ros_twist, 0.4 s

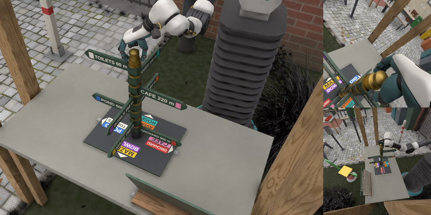R 597 -413 463, 0 0 -100, 19 -98 0, 43, tips 14 17 124, 24 76 125, 6 75 125, -11 43 55, -22 42 51. Base. Camera 1460 -90 1187, -66 -16 -73, -28 96 4

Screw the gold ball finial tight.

twist: {linear: {x: -0.001, y: 0.001, z: -0.001}, angular: {x: 0.00, y: 0.01, z: 1.98}}
gripper: {position: 0.047}
thumb: {thumb_x: 0.003, thumb_y: 0.001, thumb_z: 0.000}
index: {index_x: 0.000, index_y: 0.000, index_z: 0.000}
middle: {middle_x: 0.000, middle_y: 0.004, middle_z: 0.000}
ring: {ring_x: 0.001, ring_y: -0.006, ring_z: 0.015}
little: {little_x: 0.000, little_y: -0.005, little_z: 0.011}
cmd_vel: {linear: {x: 0.000, y: 0.000}, angular: {z: 0.000}}
